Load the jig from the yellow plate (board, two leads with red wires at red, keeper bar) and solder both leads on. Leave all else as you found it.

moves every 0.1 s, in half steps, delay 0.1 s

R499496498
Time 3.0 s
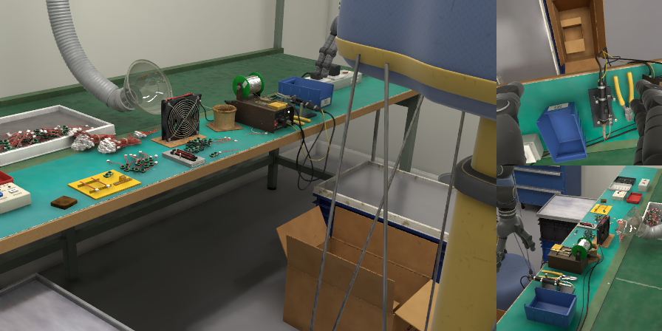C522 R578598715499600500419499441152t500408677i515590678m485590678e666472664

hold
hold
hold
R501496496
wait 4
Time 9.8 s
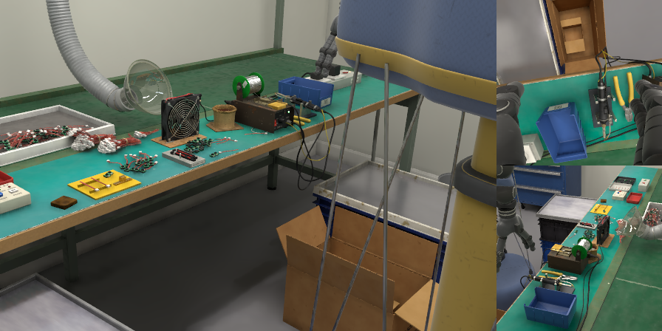C522 R578598715499600500419499441152t500408677i515590678m485590678e666472664

hold
hold
hold
hold
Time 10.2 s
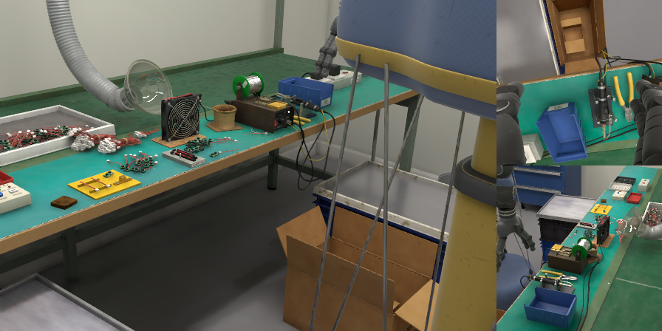C522 R578598715499600500419499441152t500408677i515590678m485590678e666472664

hold
R492496488t500507500i500493500m500493500
R481496477t500512500i500488500m500488500
R467496460t500511500i500489500m500489500
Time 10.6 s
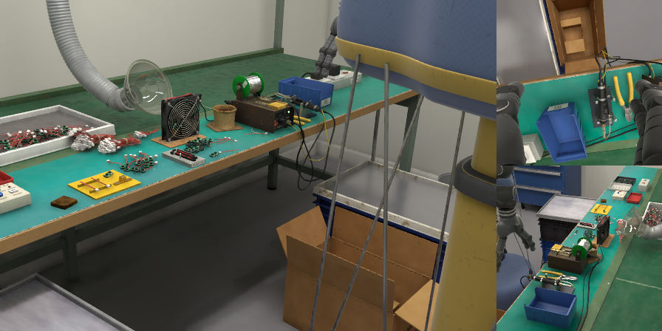C522 R578598714499600500419499441152t500410677i515588679m485588679e666472664

R456496445t500509499i500490499m500490499
R444496430t500507499i500490499m500490499
R437496420t500506500i500489500m500489500e465506508
R433498415t500506500i500488500m500488500e458504508
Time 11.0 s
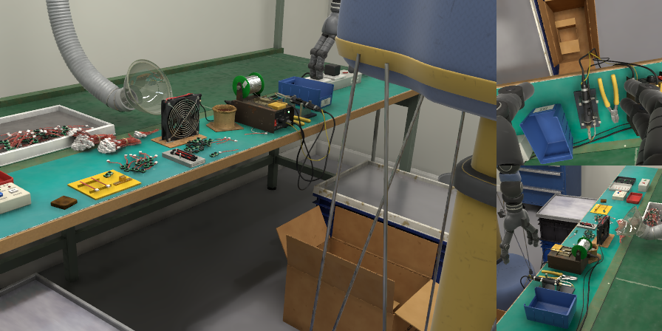C522 R569598704499600500419499441125t500424677i515572678m485572678e663473665

R430496414t500507500i500488500m500488500e460508507
R430498414t500508500i500488500m500488500e454514507
R430498414498500501500t500508500i500488500m500488500e454512507
R428494419t500509500i500488499m500488499e443508507
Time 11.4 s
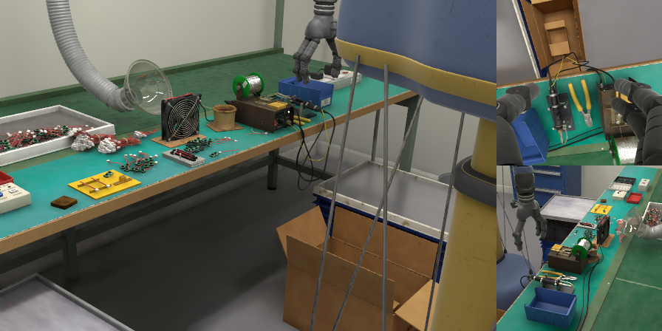C522 R556598688499600500419499441106t500431677i515560678m485560678e654474667

R428500419498500501500t500509500i500488494m500488494e439516506
R423498423t500509500i500488488m500488488e436512505
R420506422t500509500i500487484m500487484e427518504
R418502427t500510498i500489488m500489488e422516501
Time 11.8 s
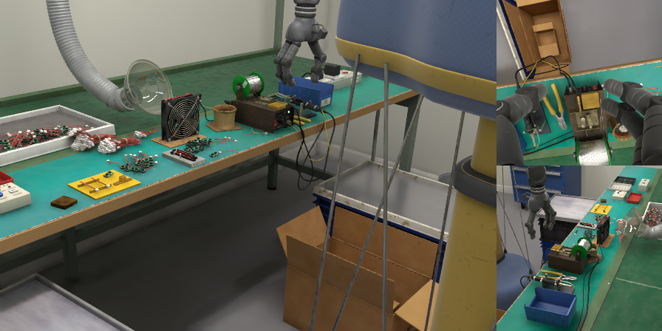C522 R539598669499600499419499441075t500443677i515541672m485541672e641476668

R420504426t500512492i500490494m500490494e423518499
R422504427499500503500t500512486i500491498m500491498e425520496
R420504426t500512485i500495500m500495500e418510495
R420504426t500511490i500495500m500495500e406490492
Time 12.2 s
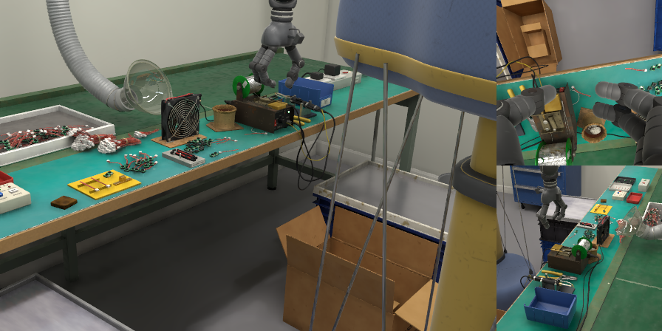C522 R522599654498600499419498441047t500458669i515528660m485528660e624479668

R420502426t500508495e403486489
R420504426t500506499e408498485
R420504428t500505500
R418502429t500506500
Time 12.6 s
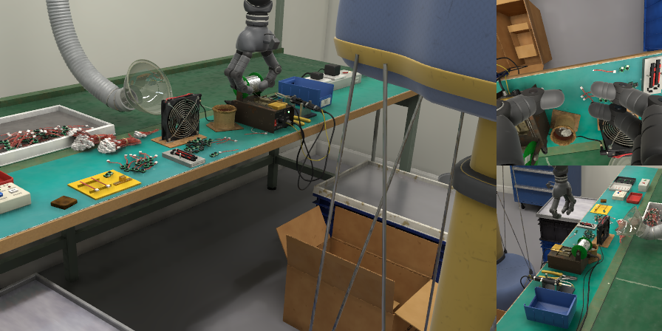C522 R505601639498600499419497441031t500470658i515523660m485523660e603477666

R418504429t500504499i500499499m500499499
R418508429501502502500t500503500i500499500m500499500e411520469
R418510433t500500499i500498499m500498499e417518467
R413514439t500499500i500500501m500500501e413520462
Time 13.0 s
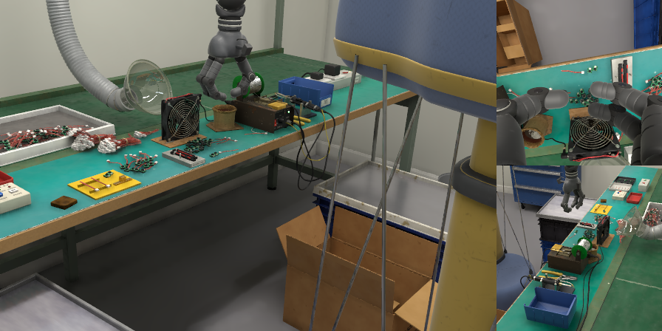C522 R487603624498600499419497442024t500475658i515523660m485523660e584481660

R412520446t500500501i500501500m500501500e414524458
R407526452499500503500e414528453
R405528459t500501500
R405530459
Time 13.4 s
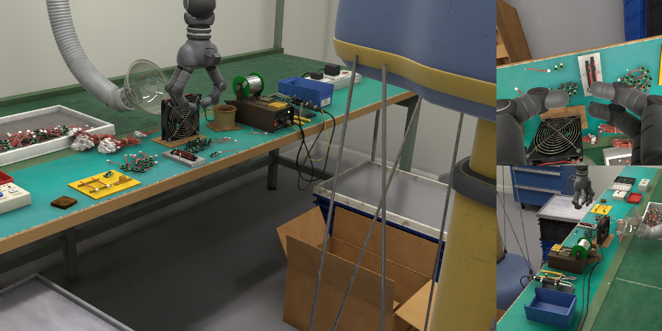C522 R471606614498600498418497442025t500475659i515523660m485523660e565485651

R410528459
R418524465
R430522469
R452514478e455510463
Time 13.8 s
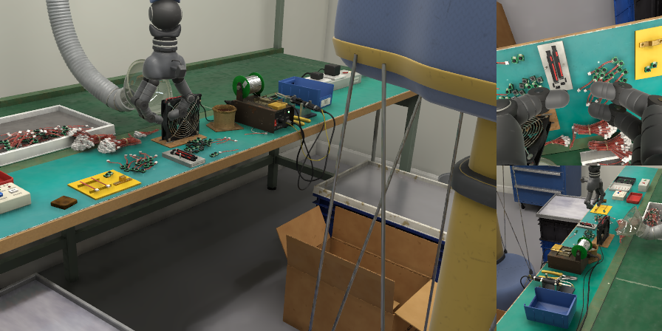C522 R449614605497600497418496442024t500476658i515523660m485523660e547491639

R469506485
R485500494
hold
hold
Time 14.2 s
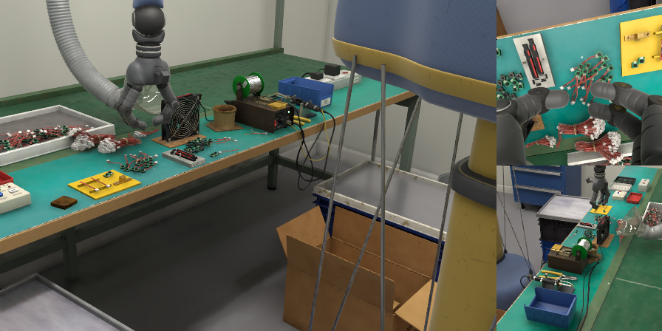C522 R441616602497600497418496442024t500476658i515523660m485523660e541492633

R501498497
hold
hold
hold
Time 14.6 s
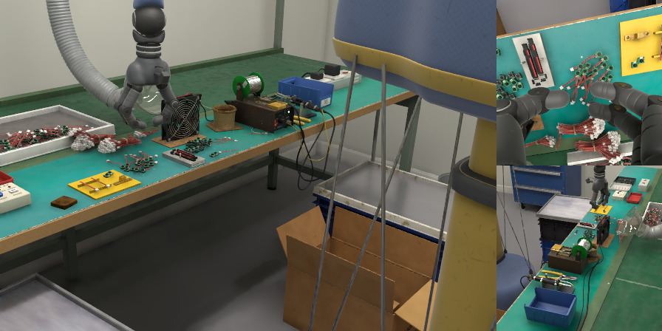C522 R441616602496600498418496442024t500476658i515523660m485523660e541492633

R501496496
hold
hold
hold
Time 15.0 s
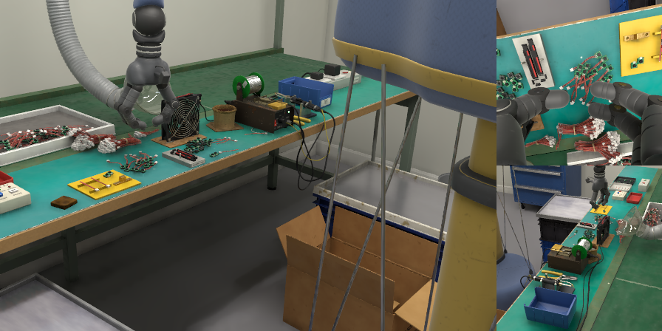C522 R441616601496600498418496442024t500476658i515523660m485523660e541492633

hold
B500500503
B500498516
B500496534
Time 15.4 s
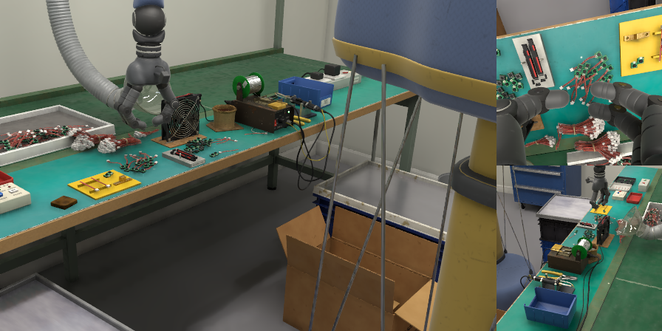C522 R441616601496600498419496442024t500476658i515523660m485523660e540492633

B500495548
B500495551
B500496545
B500497528
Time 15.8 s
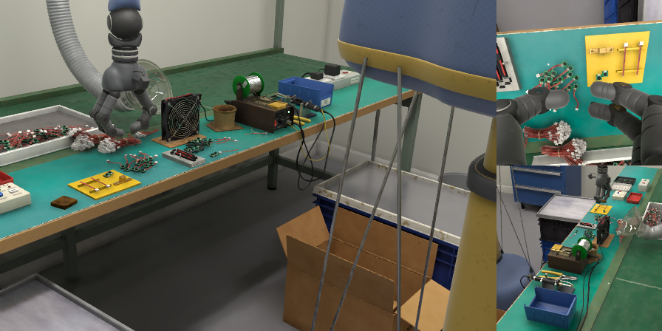C522 R429616582497600497426496433024t500476658i515523660m485523660e523492626

hold
hold
hold
hold
